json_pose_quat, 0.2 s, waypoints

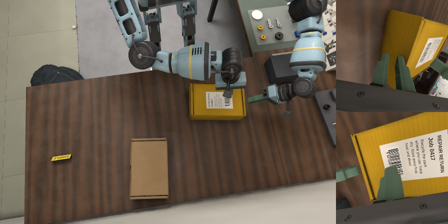R 522 106 107, 28 13 -95, -24 -95 -21, 0. L 558 208 64, -17 -70 -69, -18 -67 72, 13. Base. Camera 771 -229 1008, -25 7 -96, 24 97 1
{"right": {"position": [0.522, 0.106, 0.107], "rotation": [0.087, -0.978, 0.135, -0.132], "gripper": 0.000}, "left": {"position": [0.558, 0.208, 0.064], "rotation": [0.389, 0.913, -0.116, -0.044], "gripper": 0.013}, "base": [0.000, 0.000, 0.000]}

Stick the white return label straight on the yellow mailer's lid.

{"right": {"position": [0.499, 0.074, 0.124], "rotation": [0.089, -0.978, 0.135, -0.132], "gripper": 0.015}, "left": {"position": [0.550, 0.221, 0.079], "gripper": 0.018}}
